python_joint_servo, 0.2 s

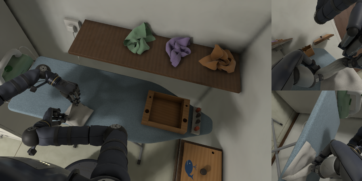R joints 41 -4 -100 99 -4 -101 21, 351 99 949, 50 -55 -67, 52 81 -28, 0, tips 14 36 125, 18 49 125, 7 49 127, -10 43 56, -22 41 51. L joints 35 30 -50 69 117 -77 -85, 442 76 947, -30 -47 -83, 7 86 -51, 0, tips 17 -36 125, 22 -50 126, 6 -45 125, -10 -42 56, -22 -42 51. Torso joints 867. Base. Camera 120 -253 1833, 47 5 -88, 22 -97 7
right.servo_j([0.715, -0.063, -1.747, 1.730, -0.077, -1.758, 0.369])
right.gripper.move(0.000)
right.move_thumb(0.014, 0.036, 0.125)
right.move_index(0.018, 0.049, 0.125)
right.move_middle(0.007, 0.049, 0.127)
right.move_ring(-0.010, 0.043, 0.056)
right.move_little(-0.022, 0.041, 0.051)
left.servo_j([0.605, 0.520, -0.879, 1.196, 2.040, -1.346, -1.480])
left.gripper.move(0.000)
left.move_thumb(0.017, -0.036, 0.125)
left.move_index(0.022, -0.050, 0.126)
left.move_middle(0.006, -0.045, 0.125)
left.move_ring(-0.010, -0.042, 0.056)
left.move_little(-0.022, -0.042, 0.051)
torso.move(0.867)
base.move(0.000, 0.000, 0.000)

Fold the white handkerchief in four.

right.servo_j([0.655, -0.137, -1.706, 1.589, -0.094, -1.770, 0.263])
right.move_thumb(0.018, 0.067, 0.113)
right.move_index(0.020, 0.036, 0.120)
right.move_middle(0.005, 0.035, 0.118)
right.move_ring(-0.010, 0.044, 0.055)
right.move_little(-0.021, 0.041, 0.051)
left.servo_j([0.581, 0.493, -0.842, 1.075, 2.100, -1.402, -1.608])
left.move_thumb(0.018, -0.066, 0.112)
left.move_index(0.020, -0.035, 0.119)
left.move_middle(0.004, -0.034, 0.118)
left.move_ring(-0.011, -0.043, 0.056)
left.move_little(-0.021, -0.041, 0.051)
